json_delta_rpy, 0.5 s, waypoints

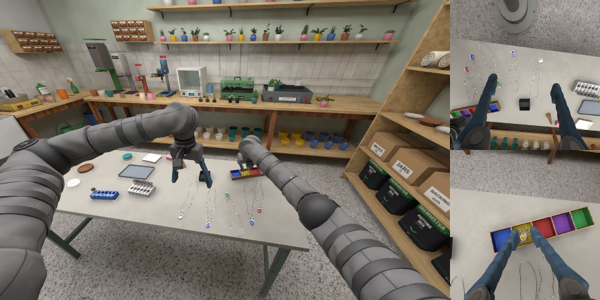R 771 25 63, 48 3 -88, 28 -95 12, 26. L 481 219 210, 0 0 -100, 0 100 0, 124. Camera 107 17 625, 81 16 -56, 19 -98 0

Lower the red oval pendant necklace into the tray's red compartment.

{"right": {"position": {"x": -83.0, "y": -24.6, "z": -1.9}, "rotation": {"roll": 10.2, "pitch": 14.2, "yaw": -33.1}}, "left": {"position": {"x": 0.0, "y": -0.2, "z": 0.0}}}
